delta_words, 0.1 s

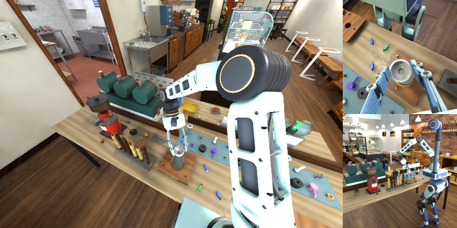R 38 536 298, 18 84 -51, -94 0 -34, 55. Base. Head 25 44. Camera 724, 0 69 72, 100 0 0

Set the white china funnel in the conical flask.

R down 5 tipaway 0 close 10 B500500500
